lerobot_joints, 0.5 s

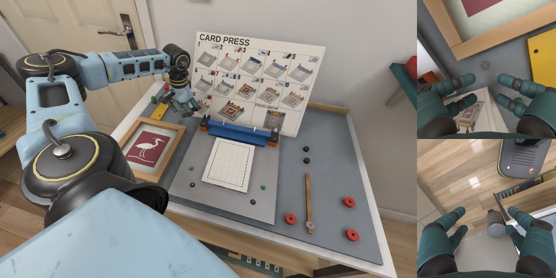R joints 140 91 -130 133 97 -98 -54, 336 -324 153, 0 0 -100, -13 99 0, 70, tips 19 -43 131, 19 43 131, -19 43 131, -19 -43 131. L joints 87 89 -98 92 -91 79 102, 403 519 42, -1 0 -100, -14 99 0, 30, tips 19 23 109, 19 -23 109, -19 -23 110, -19 23 109. Torso joints 639. Base. Head 47 50. Camera 105 57 534, 44 47 -77, 73 -68 0
{"right_j1.pos": 139.8, "right_j2.pos": 90.7, "right_j3.pos": -129.6, "right_j4.pos": 133.2, "right_j5.pos": 96.9, "right_j6.pos": -97.7, "right_j7.pos": -54.1, "right_grip.pos": 63, "right_thumb_x.pos": 18.6, "right_thumb_y.pos": -43.0, "right_thumb_z.pos": 131.3, "right_index_x.pos": 18.6, "right_index_y.pos": 43.3, "right_index_z.pos": 131.0, "right_middle_x.pos": -18.6, "right_middle_y.pos": 43.3, "right_middle_z.pos": 131.0, "right_ring_x.pos": -18.6, "right_ring_y.pos": -43.3, "right_ring_z.pos": 131.0, "left_j1.pos": 87.5, "left_j2.pos": 88.8, "left_j3.pos": -98.4, "left_j4.pos": 92.4, "left_j5.pos": -90.6, "left_j6.pos": 79.3, "left_j7.pos": 101.7, "left_grip.pos": 27, "left_thumb_x.pos": 18.7, "left_thumb_y.pos": 23.0, "left_thumb_z.pos": 108.9, "left_index_x.pos": 18.6, "left_index_y.pos": -22.9, "left_index_z.pos": 109.4, "left_middle_x.pos": -18.6, "left_middle_y.pos": -22.7, "left_middle_z.pos": 109.5, "left_ring_x.pos": -18.6, "left_ring_y.pos": 22.9, "left_ring_z.pos": 109.2, "t1.pos": 638.6, "forward.pos": 0.0, "left.pos": 0.0, "turn_left.pos": 0.0, "pan.pos": 46.9, "tilt.pos": 49.9}

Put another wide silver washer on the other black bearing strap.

{"right_j1.pos": 139.7, "right_j2.pos": 90.7, "right_j3.pos": -129.6, "right_j4.pos": 133.2, "right_j5.pos": 96.9, "right_j6.pos": -97.7, "right_j7.pos": -54.1, "right_grip.pos": 63, "right_thumb_x.pos": 18.6, "right_thumb_y.pos": -43.2, "right_thumb_z.pos": 131.3, "right_index_x.pos": 18.6, "right_index_y.pos": 42.9, "right_index_z.pos": 130.7, "right_middle_x.pos": -18.6, "right_middle_y.pos": 42.9, "right_middle_z.pos": 130.7, "right_ring_x.pos": -18.6, "right_ring_y.pos": -42.8, "right_ring_z.pos": 130.7, "left_j1.pos": 85.5, "left_j2.pos": 88.4, "left_j3.pos": -99.5, "left_j4.pos": 91.9, "left_j5.pos": -90.9, "left_j6.pos": 75.9, "left_j7.pos": 103.9, "left_grip.pos": 26, "left_thumb_x.pos": 18.7, "left_thumb_y.pos": 23.0, "left_thumb_z.pos": 108.9, "left_index_x.pos": 18.6, "left_index_y.pos": -23.0, "left_index_z.pos": 109.3, "left_middle_x.pos": -18.6, "left_middle_y.pos": -22.7, "left_middle_z.pos": 109.4, "left_ring_x.pos": -18.6, "left_ring_y.pos": 23.0, "left_ring_z.pos": 109.1, "t1.pos": 638.6, "forward.pos": 0.0, "left.pos": 0.0, "turn_left.pos": 0.0, "pan.pos": 46.8, "tilt.pos": 49.9}
